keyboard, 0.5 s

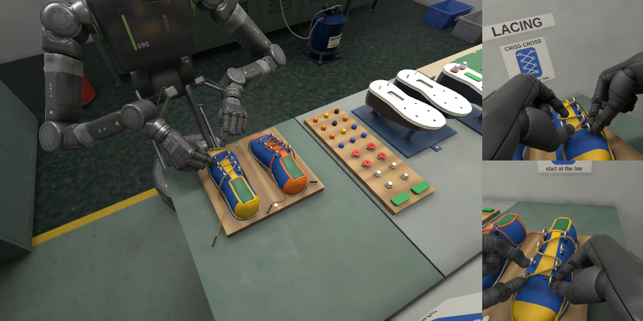R -108 531 407, 65 75 13, 36 -16 -92, 0, tips 14 40 125, 16 54 126, 6 44 65, -10 42 58, -21 41 53. L -70 500 448, -20 62 -76, -30 70 65, 3, tips 15 -34 124, 16 -60 126, 6 -44 74, -10 -40 66, -22 -39 59. Base. Camera 604, -3 80 61, 100 4 0

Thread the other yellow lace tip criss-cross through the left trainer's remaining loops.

R> d1 f1 w1 i1 l2 L> a1 f3 s4 i5 q2 j2
